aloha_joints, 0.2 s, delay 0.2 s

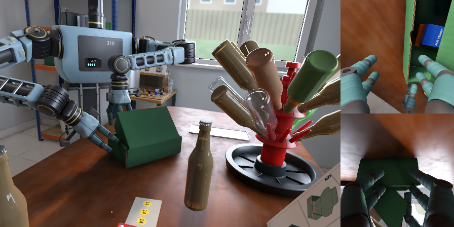R joints 51 61 -70 110 -73 52 31, 421 -105 816, 1 72 -69, -100 1 0, 46, tips 19 -31 131, 19 31 131, -19 32 131, -19 -32 131. L joints 92 14 -101 112 -96 80 98, 346 -25 839, 7 0 -100, 100 -1 7, 75, tips 19 46 131, 19 -45 131, -19 -45 131, -19 46 131. Torso joints 621. Base. Camera 1085 -387 1136, -74 61 -29, 61 79 7
[1.605, 0.247, -1.757, 1.949, -1.676, 1.402, 1.708, 0.67, 0.019, 0.046, 0.131, 0.019, -0.045, 0.131, -0.019, -0.045, 0.131, -0.019, 0.046, 0.131, 0.889, 1.073, -1.220, 1.922, -1.281, 0.903, 0.547, 0.42, 0.019, -0.031, 0.131, 0.019, 0.031, 0.131, -0.019, 0.032, 0.131, -0.019, -0.032, 0.131, 0.621, 0.000, 0.000, 0.000]

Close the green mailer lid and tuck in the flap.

[1.625, 0.229, -1.818, 1.994, -1.844, 1.379, 1.806, 0.68, 0.018, 0.046, 0.131, 0.019, -0.044, 0.131, -0.019, -0.044, 0.131, -0.019, 0.047, 0.131, 0.890, 1.057, -1.236, 1.908, -1.307, 0.909, 0.561, 0.42, 0.019, -0.032, 0.131, 0.019, 0.032, 0.131, -0.019, 0.034, 0.132, -0.019, -0.031, 0.132, 0.620, 0.000, 0.000, 0.000]
